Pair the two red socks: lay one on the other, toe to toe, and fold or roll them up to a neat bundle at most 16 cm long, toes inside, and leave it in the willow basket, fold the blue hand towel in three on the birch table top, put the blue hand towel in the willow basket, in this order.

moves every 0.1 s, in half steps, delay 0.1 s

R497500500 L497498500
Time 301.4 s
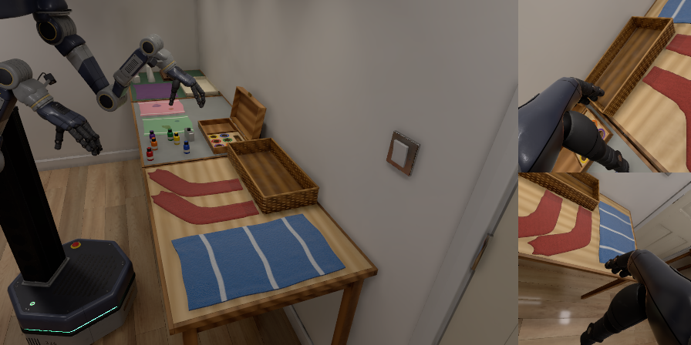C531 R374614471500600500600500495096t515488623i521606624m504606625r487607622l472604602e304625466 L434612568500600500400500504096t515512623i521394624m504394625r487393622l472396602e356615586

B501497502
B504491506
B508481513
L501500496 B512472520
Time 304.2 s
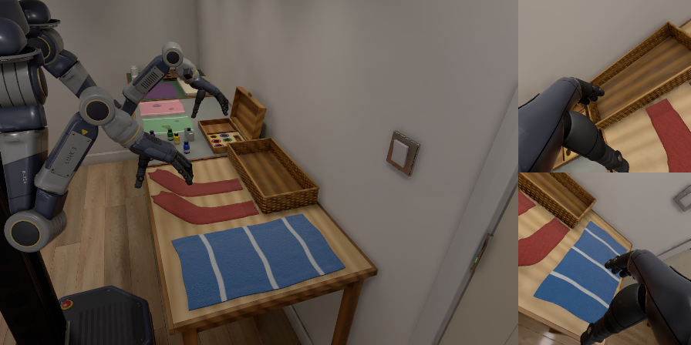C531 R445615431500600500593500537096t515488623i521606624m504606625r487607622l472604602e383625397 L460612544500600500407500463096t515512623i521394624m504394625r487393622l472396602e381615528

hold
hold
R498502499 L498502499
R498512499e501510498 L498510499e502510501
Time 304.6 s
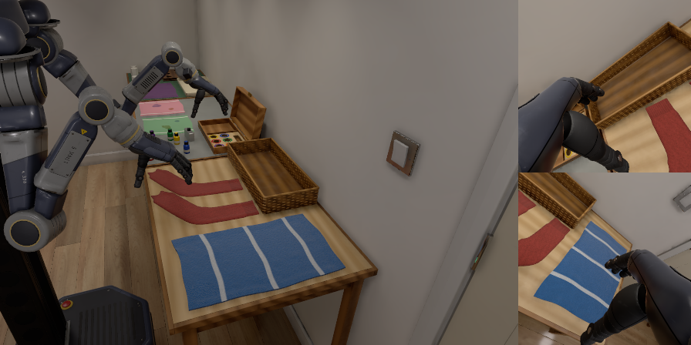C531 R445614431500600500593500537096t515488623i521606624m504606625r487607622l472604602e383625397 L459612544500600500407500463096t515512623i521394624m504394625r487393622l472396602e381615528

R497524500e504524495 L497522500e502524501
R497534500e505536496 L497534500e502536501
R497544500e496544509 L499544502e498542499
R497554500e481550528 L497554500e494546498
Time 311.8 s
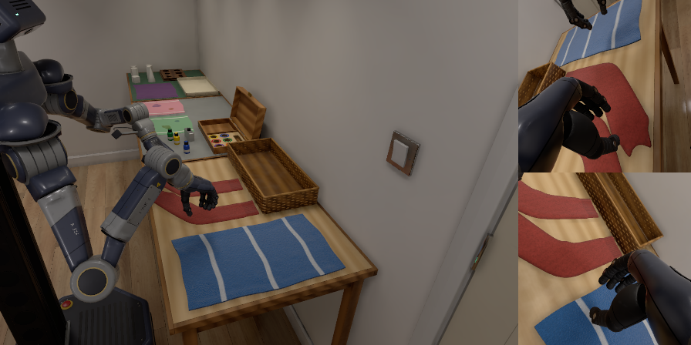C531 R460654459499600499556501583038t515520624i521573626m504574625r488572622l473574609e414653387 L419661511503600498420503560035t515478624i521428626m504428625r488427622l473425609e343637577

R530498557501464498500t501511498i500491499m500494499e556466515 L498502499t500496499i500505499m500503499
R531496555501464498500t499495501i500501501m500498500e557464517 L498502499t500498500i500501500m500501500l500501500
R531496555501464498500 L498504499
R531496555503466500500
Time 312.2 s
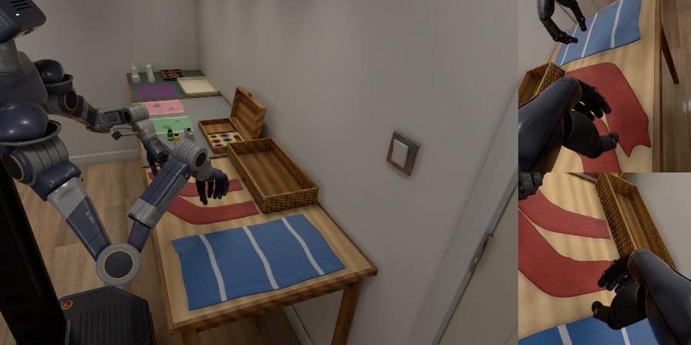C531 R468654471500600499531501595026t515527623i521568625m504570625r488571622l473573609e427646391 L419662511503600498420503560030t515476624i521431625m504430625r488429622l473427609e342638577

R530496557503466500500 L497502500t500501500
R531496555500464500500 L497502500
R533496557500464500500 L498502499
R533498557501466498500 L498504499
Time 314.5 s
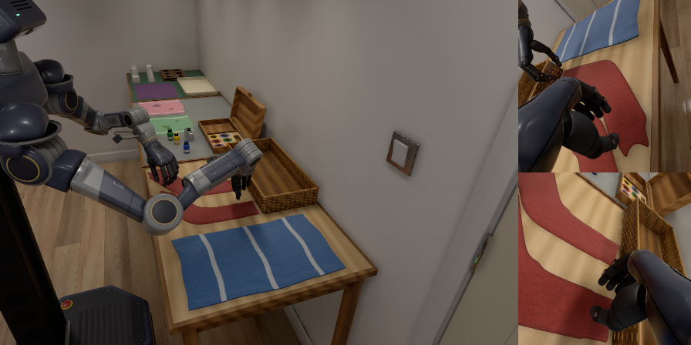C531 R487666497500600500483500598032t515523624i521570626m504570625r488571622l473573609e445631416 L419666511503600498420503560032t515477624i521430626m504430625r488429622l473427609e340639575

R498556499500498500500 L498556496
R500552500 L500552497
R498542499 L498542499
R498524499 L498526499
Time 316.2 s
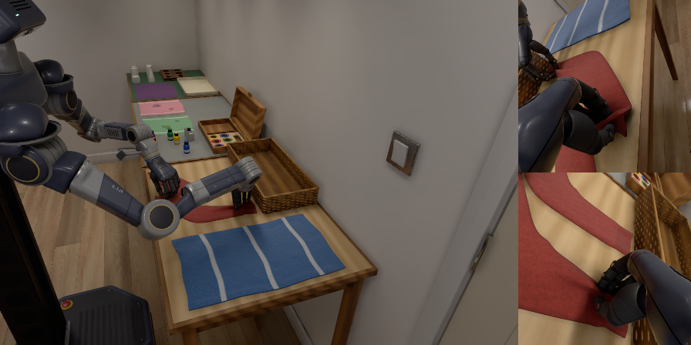C531 R488680497500600500482500598008t516540621i521561624m504565624r488564622l472566609e442636417 L420680510503600498420503560008t516461621i521439623m504436623r488437622l472435609e336644571

R500504487 L504500495t500498500r500502500
R500504490t500503500i500497500m500498501r500498500l500498500 L504500495t500497500i500503500m500502501r500503500l500503500
R500504490i500497500r500498500 L504502495t500496499i500503500m500502500r500503500l500503500
R500504490t500504499i500496499m500498500r500498500l500498500 L504502495t500495499i500503500r500503500l500503500
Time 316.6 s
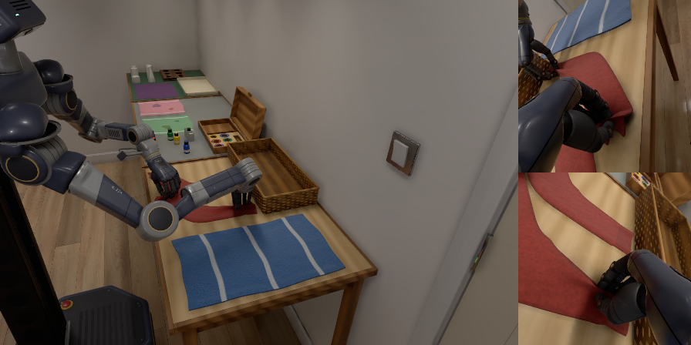C531 R488680495500600500482500598004t516542620i521560623m504563623r488562622l472563609e442636416 L421680509503600498420504560003t516459621i521443623m504440623r488440622l472437609e337645571

R501504488t500505499i499495499m500497500r500497500l500497500 L504502495t500494498i500504499m500501500r500503500l500503500
R500504490 L504502495m500501500
R500504493i500495499 Li499504499m500502500r500502500l500502500
Rt500506498i500493498m500498500r500498500l500498500 L501500498
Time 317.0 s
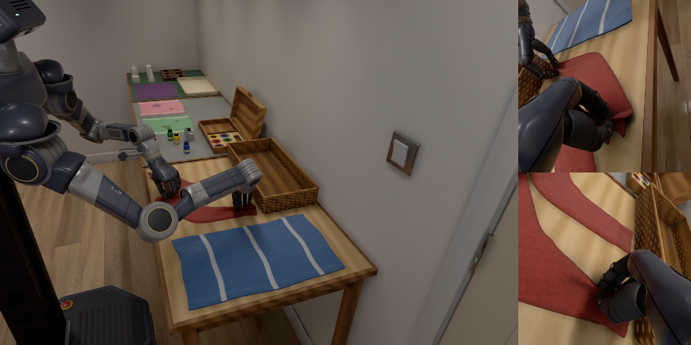C531 R488680494500600500482499598002t516543621i521559624m504560624r488559622l472561609e442636416 L422680508503600498420504560001t516459621i521444623m504442623r488443622l472441609e339645571

R500498497 L500494500t501493498
R498490499m500498500r500498500 L499488502i500505499m500501500r500501500l500501500
R499476502l500499500 L499476502i500506498m500502500
R499466502t501507497i500493498 L499466502t501492497r500502500l500501500
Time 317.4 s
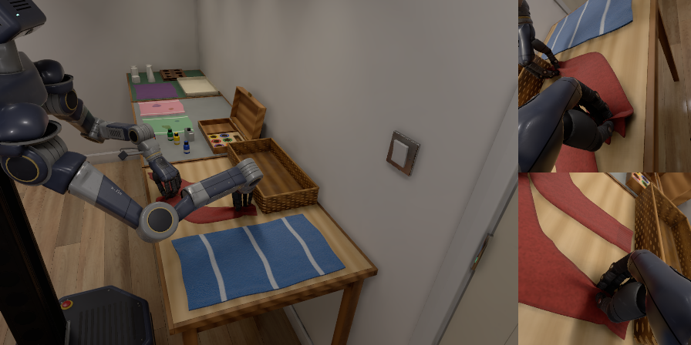C531 R488679494499600500482500598001t516543621i521559624m504559624r488557622l472559609e442636415 L422679509503600498420503560000t516458621i520443624m504443623r488444622l472442609e339645571

R498470503m500498499r500499500e511482498 L499470502i500507498l500501500
R499478502l500499500e508486499 L499480502m500502500
R500488500e503492502 L499490502l501501500
Ri499493498 Lt501491497r500501500
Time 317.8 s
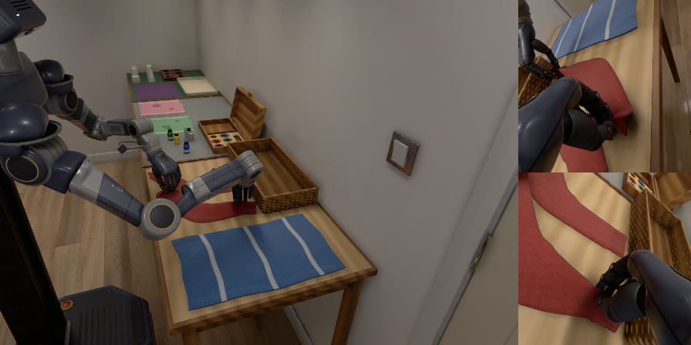C531 R489673494500600500482500598000t516543621i521558624m504558624r488556622l472558609e444633415 L422673509503600498420503560000t516458622i521444624m504444624r488446622l472444609e341643572

Li499507498m500502499l500501500
Ll500501500
Ri500492498m500498500 Li499508497r500501500l500502500
Rr500499500 Lt501490496m500502499
Rt500508498
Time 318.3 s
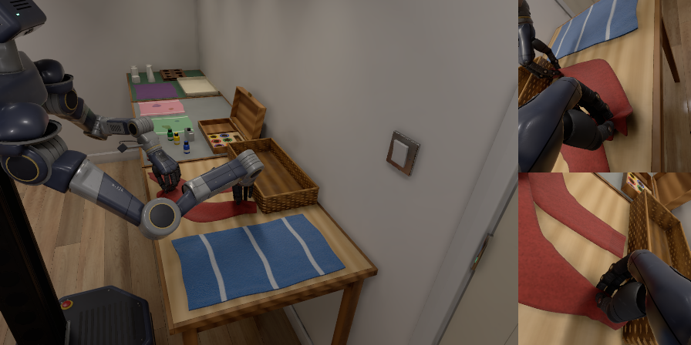C531 R488673494500600500482500598000t516542621i521558625m504558624r488555622l472557609e444633415 L422673509503600498420503560000t516458622i520444625m504444624r488447622l472446609e341643573

Rt500509497l500499500
Ri499492497m500498499r500499500
Rt500510496m500497499r500499500l501498500
R497498500i499491497 L497498500
R493496510r500499500 L493496510
R488492523 L491492523
R481486543501502498500 L483488542500502500500
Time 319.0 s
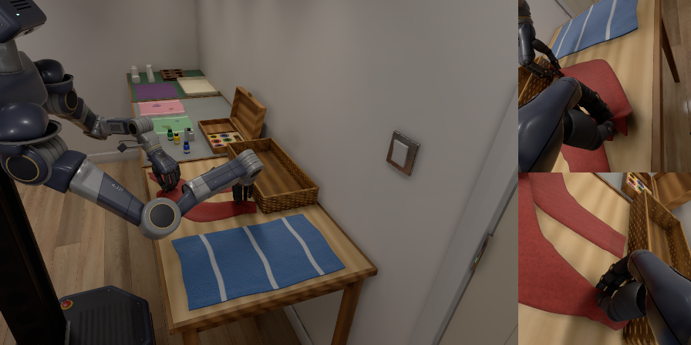C531 R488673495500600500482500598000t516543622i521558625m504557624r488554622l473555609e444633416 L422672510503600498420503560000t516458622i520444625m504444624r488448622l473446609e340642573

R473484560 L476484559e453472520
R469484569500504500500 L472484569500504500500
R467484575 L471486573
R466490577500502500500 L468494576500502500500
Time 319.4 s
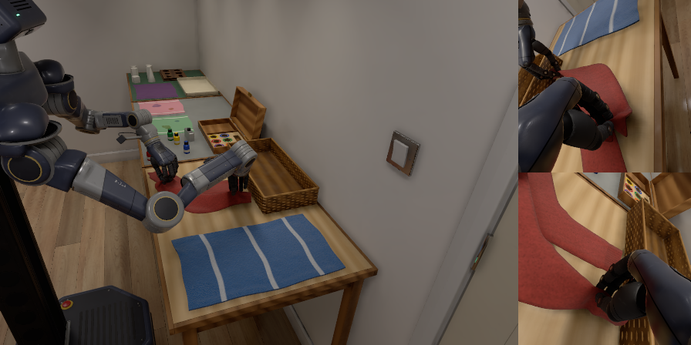C531 R483670507500600500484500599000t516543622i521558625m504557624r488553622l473555609e444632422 L417670522503600498421504561000t516458622i520444625m504444624r488448622l473446609e330637576

R465500574e499486549 L470502575
R466510567e497488545 L470508567
R469516562 L472516561
R477522548 L480524547
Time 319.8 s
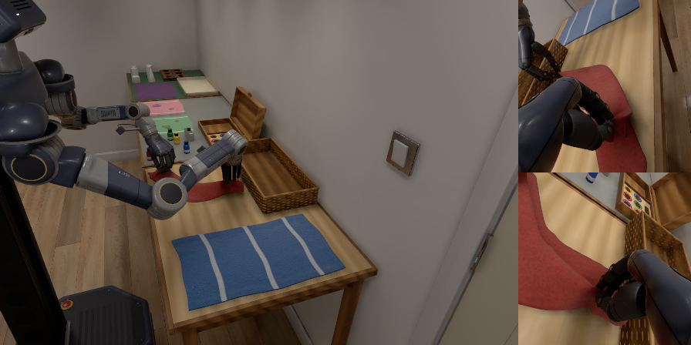C531 R476670524500600500484500599000t516543622i521558625m504557624r488553622l473555609e444629433 L411670538503600497422504562000t516458622i520444625m504444624r488448622l473446609e317634574

R485526534 L488526533
R493528520 L495528521
R496528512 L498528513
R500520507 L498522509
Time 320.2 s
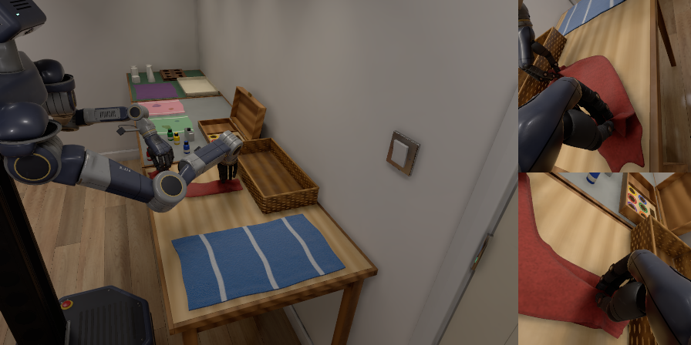C531 R472676532500600500484500599000t516543622i521558625m504557624r488553622l473555609e442629440 L408675547503600497422504562000t516458622i520444625m504444624r488448622l473446609e312635571

R499514504 L498514506t501490497
R499506502t500505498i499494498m500499500r500502500l499502500 L498506503t500495498i500505498m500501500r500498500l500498500
R498502503t500496501i500500499m500503501r500506500l499506500 L496500502t500504501i501499500m500496501r500493500l500493500
R498502503t499488502i500505500m500507501r500508499l501507500 L494500501t499511502i501494500m500492501r500492499l500492500
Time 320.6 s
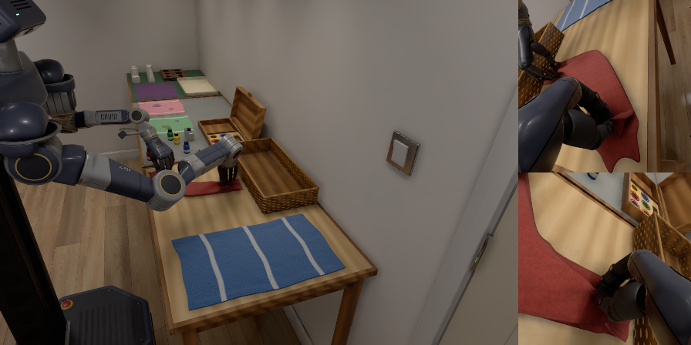C531 R472679534500600500484500599000t516543622i521558625m504557624r488553622l473555609e441630442 L408679548503600497422504562000t516458622i520443625m504444624r488447622l473446609e311636570

R498502503m500506500r500508500l500508500 L493500502t499511502m500493501r500491500l500493500
R498500503t499485502i500509500m500507500r500509500l500509500 Lt499512502i500490501m500492501r500491500l500492500
R498500503t500487502i500504500m500503500r500505500l500506500 L494498501t500507501r500494501l500493500
R499502502t500484501i500506500m500506500r500506500l500507500 L494500501t500507500i500490500m500492500r500494500l500492500
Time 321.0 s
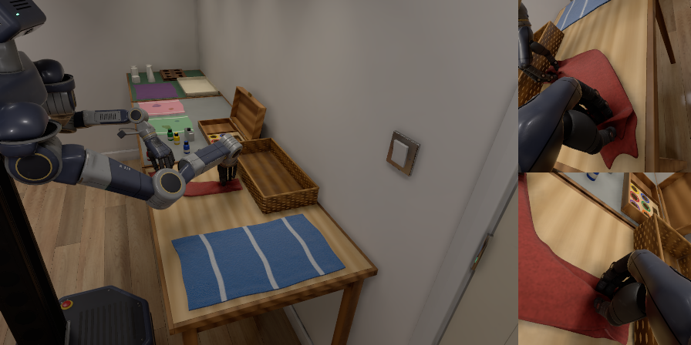C531 R472679535500600500484500599014t515534623i521563625m504563625r488563622l472565609e441629443 L407679549503600498422504562016t515469624i521437625m504437625r488437621l472437609e310636570

R499502502t500487501r500504500 L494500501t500503500i500493500m500494500
R499502502t500486500i500505500m500506500r500506500l500505500 L496500502t500505500i500490500m500491500r500494500l500494500
R499502502t500489500 L496500502r500496500e496492505
Lm500495500e499494504
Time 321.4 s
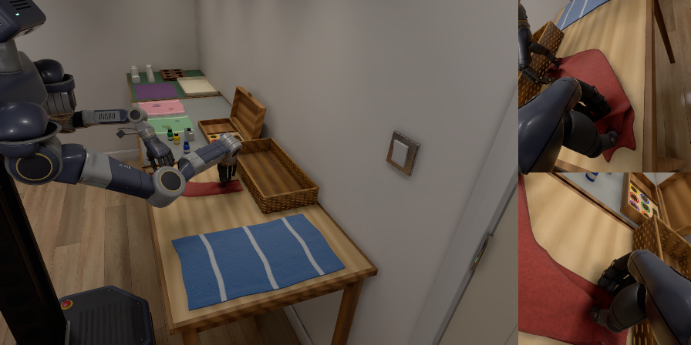C531 R472679537500600500484500599034t515520624i521569625m504569625r488569621l472572609e441629445 L406679550503600498422504562031t515475624i521428625m504429625r488431622l472429609e309636569

Rt500496500l500501500 L498498499i500498500
Rt500499501 Li499500500m500499501
Rt500501501 Li500502500m500501501
Rt500502501 Li500503500m500503500
Rt500503500 Li500503500m500504500
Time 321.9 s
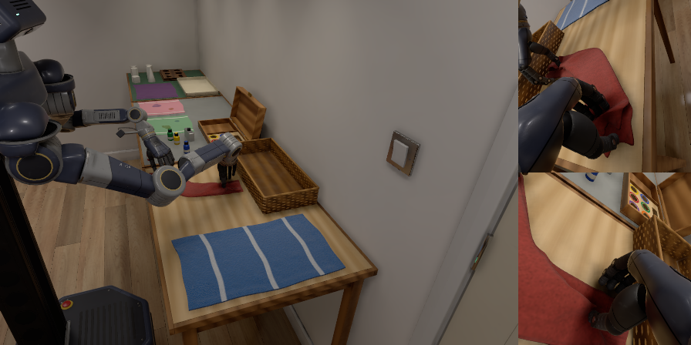C531 R472679537500600500485500599040t515516624i521571625m504572625r488572621l472574609e440629445 L405679550503600498422504562038t515477624i521424625m504425626r488428622l472426609e309635570

Rt500504500 Li500503500
Rt500505500 Li500503500m500503500
Rt500506500 Lt500502500i500501500m499500500r500498500l500498500
R498496496t500506500 Lt500505500i500497500m500496500r500495500l500495500
R497484498t500505500 L499498502498502496500i500495500m500494500
R495464496t500504500 L498496503496504495500m500494500
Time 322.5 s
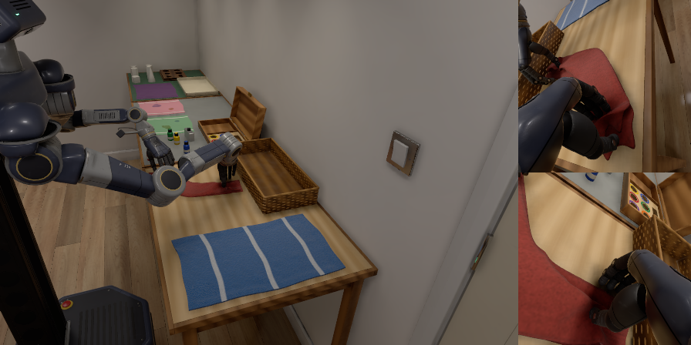C531 R472678537500600500485500599035t515521625i521571625m504572625r488572621l472574609e441628445 L405679550503600498422504562037t515479624i521427625m504428625r488426622l472424609e309635570

R491440496t500501500 L499492504494504491500
R487432488500504500500t500499499 L499494504494504491500m500499500
R486436475500508500500i500501500e518490466 L498502503495502494500i500501500m500501500
R480452453500514500500t500491500i500508500m500508500r500508500l500508500 L497508500
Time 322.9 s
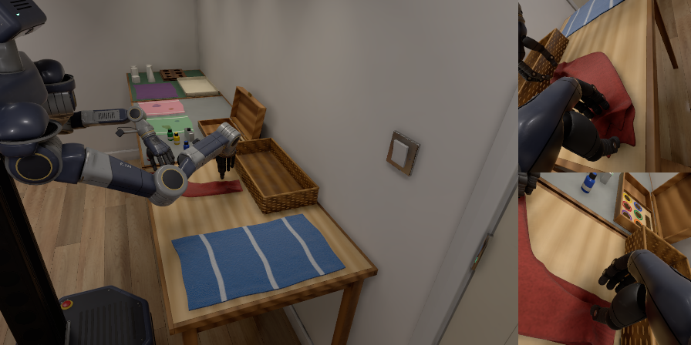C531 R470668536500600500486500599032t515524625i521571625m504572625r488572621l472574609e443627442 L406678552508599494424511564045t515482624i521423625m504422625r488423622l472421609e307637568

R474472431500522500500i500508500 L500508497t500499500r500501500l500501500
R470490413503528500500 L501508496t501498500r500505500l500505500
R468500402503532500500t500497500 L504508495t501492499i500504499m500502499
R466502398500534500500 L505508494t501487498i500506499m500503499
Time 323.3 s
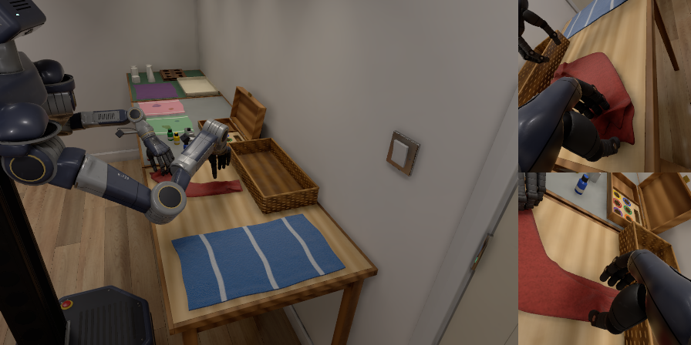C531 R465661522501600501501499600048t515516624i521578625m504579625r488579621l472581609e444632426 L405679552509599493424512564044t514483624i521424625m504423625r488425622l472423609e307637567

R466504398500534500500t500499500 L505506494t502482497i500508499m500504499
R467504396502534501500e448548416 L506506492t501487498i500505500m500503500r500502500l500502500
R466504395500534500500 L506502492t501490498i500506499m500505499r500503500l500503500
R466504395500534500500 L503500492i500505499m500505500r500505500l500505500
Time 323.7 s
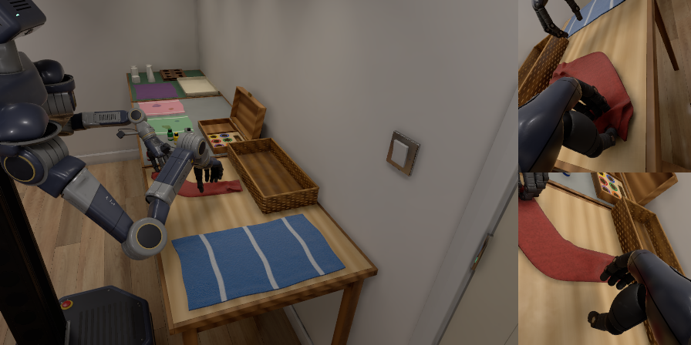C531 R458662500501600503527497596050t515514624i521579625m504580625r488580621l472581609e434644406 L407680551509599492424512564024t516468622i521431624m504427624r488428622l472427609e308638567

R466504395500534500500 L504500495t500493499i500505499m500505500
R466504395500534500500 L504500495i500505500m500504500r500504500l500504500
R466504398500534500500e396542463 L504500495t500495499i500504500m500503500r500503500l500503500
R468504402499532502500 L504500495t500496499i500504500m500503500r500504500l500504500
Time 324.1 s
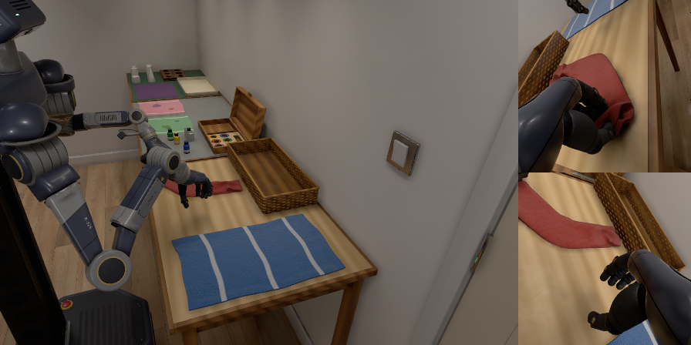C531 R452662478503600504551495586050t515514624i521579625m504580625r488580621l472581609e415656393 L408680550509599492424512564011t516461621i521437624m504433624r488433622l472431609e309638567

R471506409499528502500e386538503 L504500495t500496499i500504499m500503500r500504500l500504500
R474506418497526500500e375544547 Lt500496499m500503500
R478504436497522500500e392536569 L502500497i500503499r500503500l501503500
R483502450498516499500e428514536 Lt501496499i500503500m500502500
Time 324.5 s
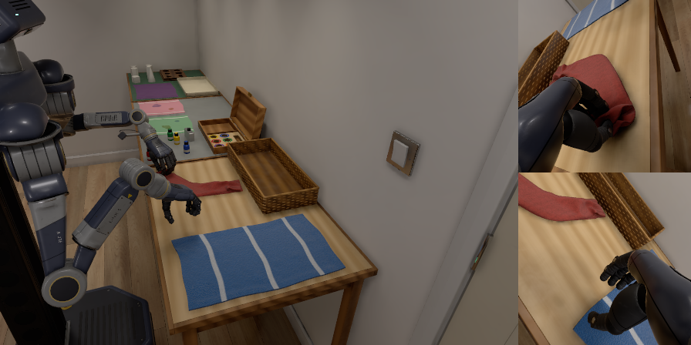C531 R446663458504600504570495571050t515514624i521579625m504580625r488580621l472581609e388665395 L409679549509599492424512564004t516458620i521441623m504437624r488438622l472436609e310638568

R486504455498512499500e461492469 L501500496r500502500
R486506452499514502500e486464395 L501500496t501496499i500504500m500502500l500502500
R486504455499514502500e503436355 L504500495t500495499i500504499r500502500
R486502462500512500500e508418359 L504500495m500502500l500502500
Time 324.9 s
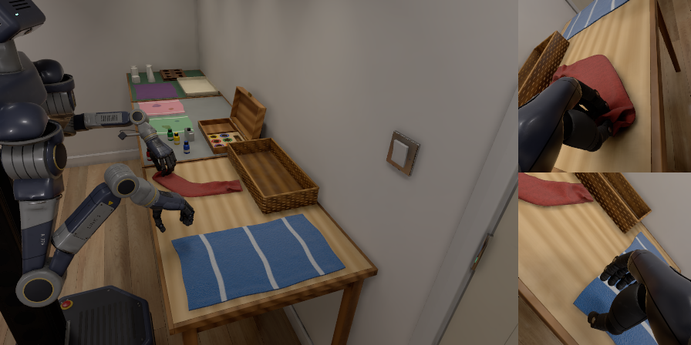C531 R443663448504600503578495562050t515514624i521579625m504580625r488580621l472581609e378664389 L409680549510599492424512564002t516458621i521442624m504439624r488440622l473438609e310638568

R491502478502506501500e506442415 Lt501493498i500505499m500502500r500502500l500502500
Re503478470 L500500497m500502500r500502500
L500494497m500502500
L502484497t501492497i499506498r500502500l500501500
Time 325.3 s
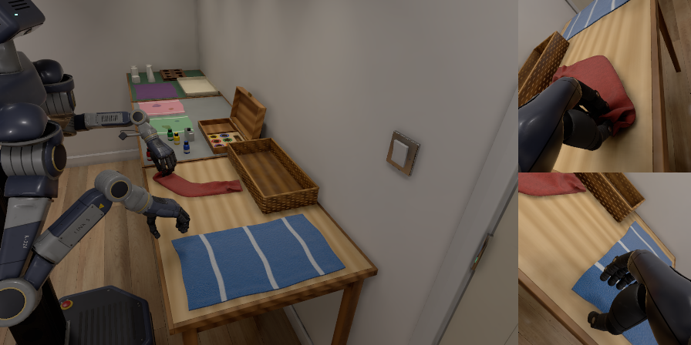C531 R441664443504600503581495558050t515514624i521579625m504580625r488580621l472581609e379652370 L410679548510599492424512564001t516457621i521442624m504441624r488442622l473441609e311639568

L505470494m500503499l500501500
L504462491
L503466492l500501500
L502476497i500507498e505486514
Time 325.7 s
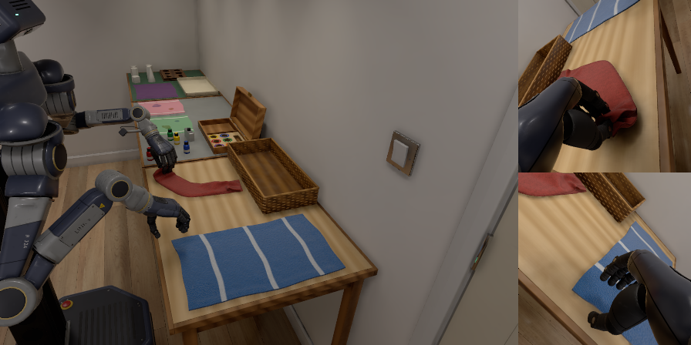C531 R441664443504600503581495558050t515514624i521579625m504580625r488580621l472581609e379652370 L411674547509599492424512564001t516457621i521442625m504442624r488444622l472442609e312637570

L501488498
hold
Lt501491497r500501500l500501500
hold
L500498500
L508490496502496501500m500503500
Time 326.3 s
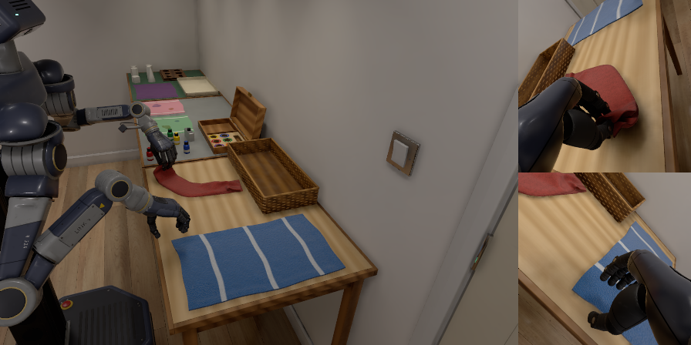C531 R441664443504600503581495558050t515514624i521579625m504580625r488580621l472581609e379652370 L411671547509599492424512564000t516457622i521442625m504442624r488445622l472443609e313635572

L520480493504490505500
L537468487506482509500i500508497
R498500499 L552458481509474512500t501490497r500501500l500501500
L561456478508470513500t501490496
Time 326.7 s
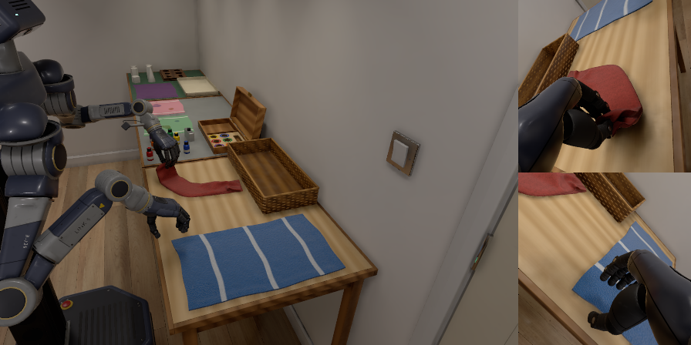C531 R441664443504600503581495558050t515514624i521579625m504580625r488580621l472581609e379652370 L416667546506600495419508558000t516457622i521442625m504443625r488445622l472443609e319632576

L565458479508468513500
L568466478508466513500i499509497m501503498r500501500
L568474478505466514500e608460515
L567482477503466512500e606460504
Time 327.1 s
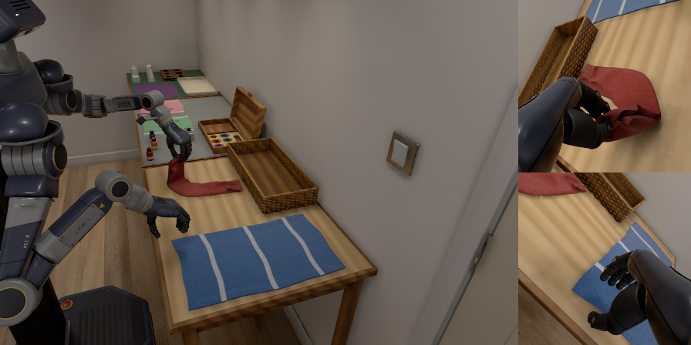C531 R441664443504600503581495558050t515514624i521579625m504580625r488580621l472581609e379652370 L430659542496600502408495538000t516457622i522442625m504443625r488446622l472444609e340624584

L568486478503464512500m500503499e604464495
L568494478503464512500e603472482
L568504478503466512500e597478473
L567514480500466513500e591482465
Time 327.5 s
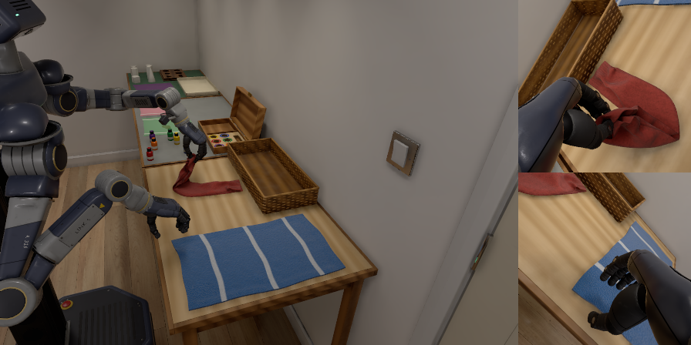C531 R441664443504600503581495558050t515514624i521579625m504580625r488580621l472581609e379652370 L445656537485599502402485513000t516457622i521442625m504443624r488447622l472444609e363616584

L566520482500468513500
L560524482499472512500
L555524483500476510500
L544526488500480507500
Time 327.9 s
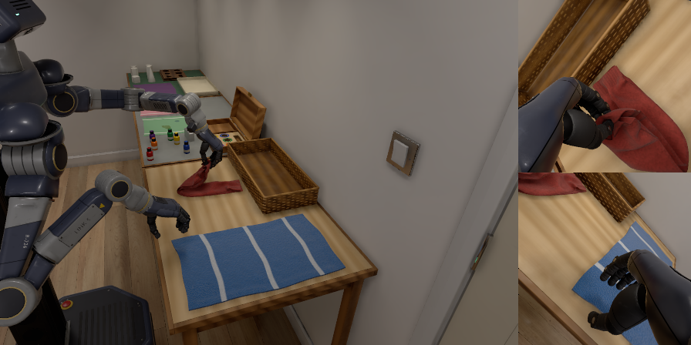C531 R441664443504600503581495558050t515514624i521579625m504580625r488580621l472581609e379652370 L459660533475597497404474490000t516457622i521442625m504443624r488447622l472444609e381613575

L537528490499486504500t501489496
L532530491499490504500
L530528490499492504500
L529528491499492504500l500501500
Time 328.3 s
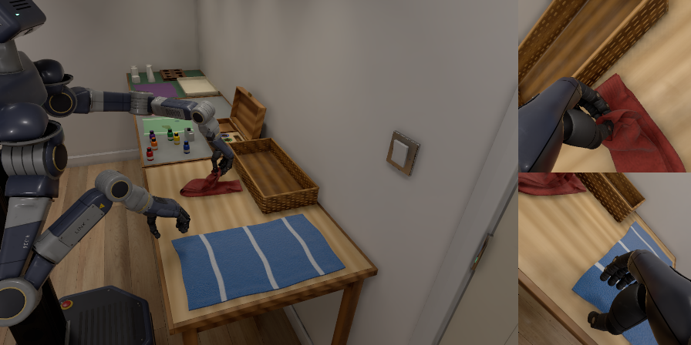C531 R441664443504600503581495558050t515514624i521579625m504580625r488580621l472581609e379652369 L468666531470595493407469479000t515457622i521442625m504443625r488447622l472444609e390614568

L528526493500492503500
L521518495500494500500t501496498i499504498m500500499r500497500l500497500
L512510497500496500500t500507501i500497500m500494500r500491500l499491500
L504504498t500515502i500491501m500491501r500486500l500490500
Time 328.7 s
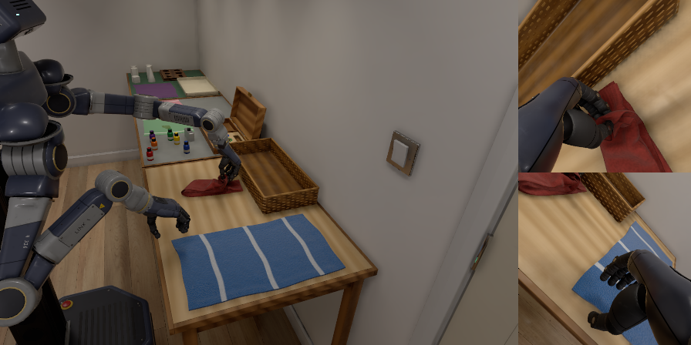C531 R441664443504600503581495558050t515514624i521579625m504580625r488580621l472581609e379652369 L474672529468594491410466474000t515457622i521442625m504443625r488446622l472445609e396615562

Lt500517502i500490501m500491501l500492500
Ll501492500
Lt500505500i500498500m500498500
hold
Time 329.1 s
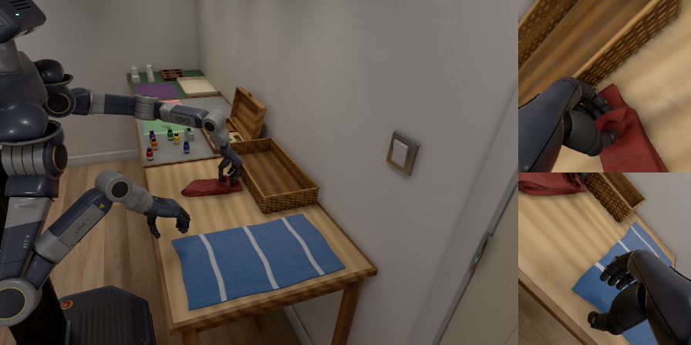C531 R441664443504600503581495558050t515514624i521579625m504580625r488580621l472581609e379652369 L475673529467594491410466473025t515473624i521433626m504433625r488433622l472434609e396615561

Ll500499500
Lt500505500i500495500m500495500r500495500l500495500
L497488500501502496500t500507500i500493500m500493500r500493500l500493500e497492508
L496474499502504491500e494486515
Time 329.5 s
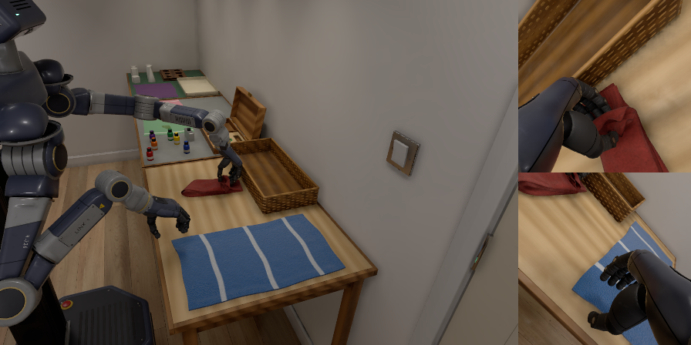C531 R441664443504600503581495558050t515514624i521579625m504580625r488580621l472581609e379652369 L475672529468594491410466473030t515476624i521430626m504430625r488430622l472428609e396615561

L493458500504506485500
L487452498504508481500
L474458498503512475500
L461472499503514472500
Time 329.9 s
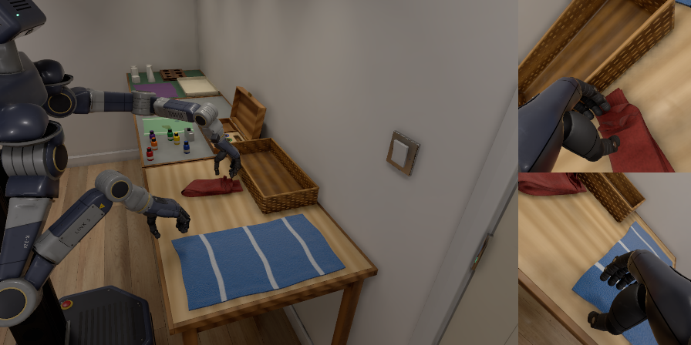C531 R441664443504600503581495558050t515514624i521579625m504580625r488580621l472581609e379652370 L474664528479598495405479477040t515481624i521426626m504426625r488425622l472423609e393613566

L448488499501516471500
L440498498503518470500e417530548
L435500497501520468500e412530542
L435500494501520468500
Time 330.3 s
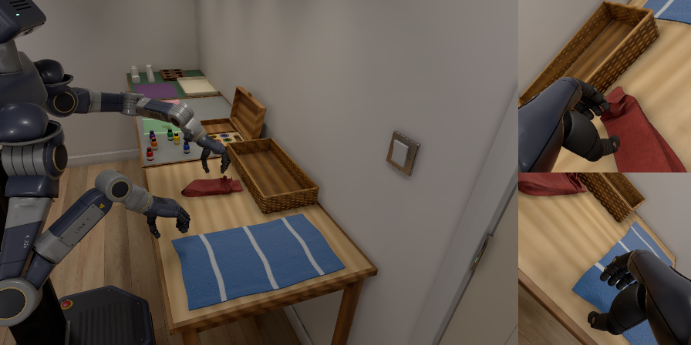C531 R441664443504600503581495558050t515514624i521579625m504580625r488580621l472581609e379652370 L463662528502600498401502490040t515481624i521426626m504426625r488425622l472423609e378617576

L435502494500520470500
L436502495501520471500
L441502496501518471500
L446500495500516473500e401528499
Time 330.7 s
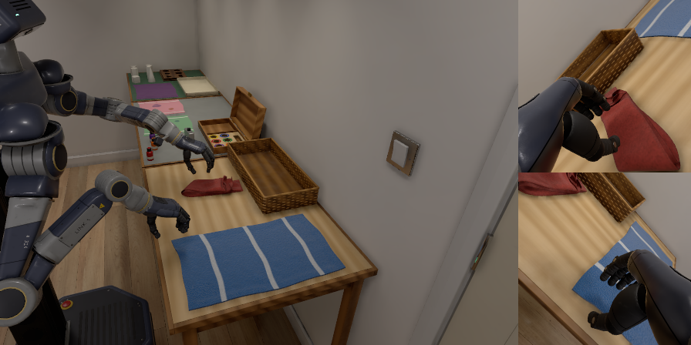C531 R441664443504600503581495558050t515514624i521579625m504580625r488580621l472581609e379652370 L451662527525597498403525504040t515481624i521426626m504426625r488425622l472423609e356626581

L460500497500512480500
L474502498501508488500
L488502499
L496500499
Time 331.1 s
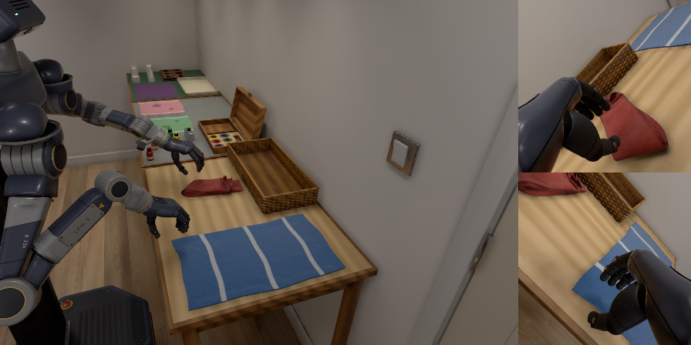C531 R441664443504600503581495558050t515514624i521579625m504580625r488580621l472581609e379652370 L444662526537593496408537512040t515481624i521426626m504426625r488425622l472423609e339631581

L498500499500500500500
hold
L497498500
L497502500
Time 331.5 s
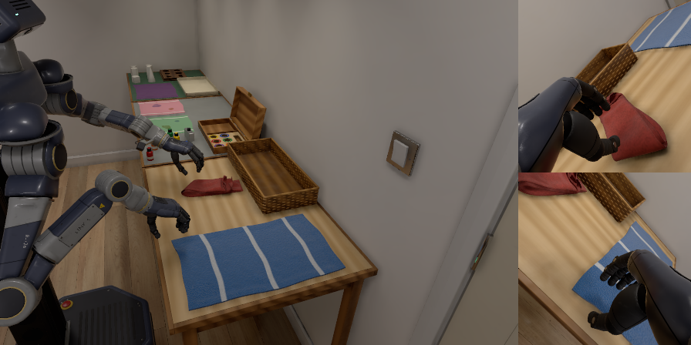C531 R441664443504600503581495558050t515514624i521579625m504580625r488580621l472581609e379652370 L443662526537593496408538512040t515481624i521426626m504426625r488425622l472423609e338632580

L498514503500502500500
L496528505500506500500
L495546506500510500500
L492558507500510500500
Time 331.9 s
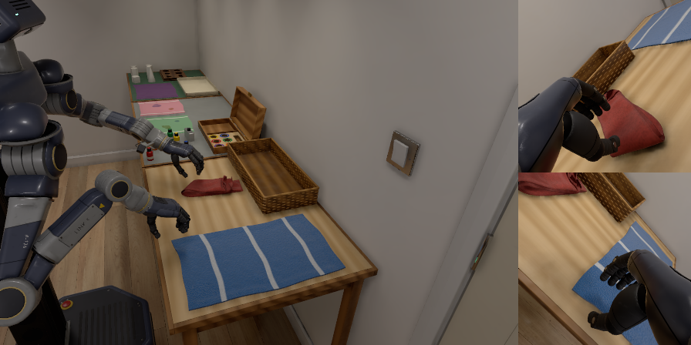C531 R441664443504600503581495558050t515514624i521579625m504580625r488580621l472581609e379652370 L443666527537593494409537515040t515481624i521426626m504426625r488425622l472423609e337632580

L492554507500508500500
L495540504500506500500
L496524502
L497512500i500501500r500503500l500503500
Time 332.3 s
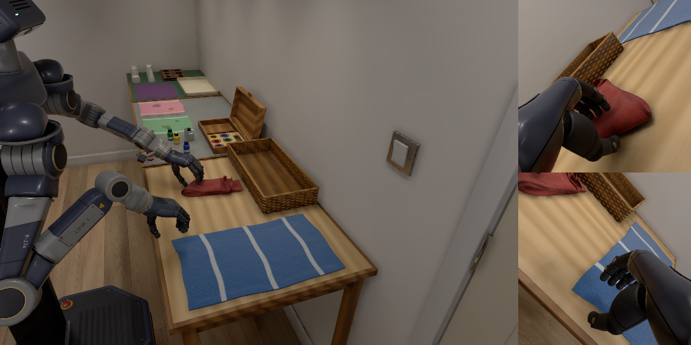C531 R441664443504600503581495558050t515514624i521579625m504580625r488580621l472581609e379652370 L442677528537593492409537520040t515481624i521426626m504426625r488425622l472423609e334632580

L501508498t500496500i500503500m500502500
L504506498t500491499i500506499m500503499r500505500l500505500
L506506499t501486498i500508498m500505499
L506504499t501491499i500506499r500505500l500505500
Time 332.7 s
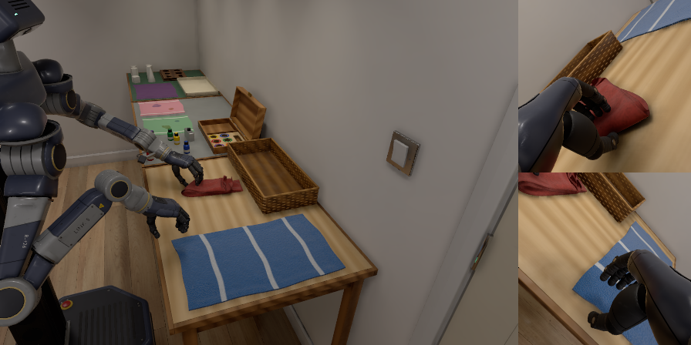C531 R441664443504600503581495558050t515514624i521579625m504580625r488580621l472581609e379652370 L442678528536593492409537520030t515474623i521430625m504428625r488429622l472427609e334632579

L504500498t501489498i500507499m500505500r500504500l500505500
L502496497t500492498i500506499m500505499r500504500l500505500
L502496497t500492498i499506499m500505499r500504500l500504500
L504498498t500494498i499505499m500504499r500504500l500504500
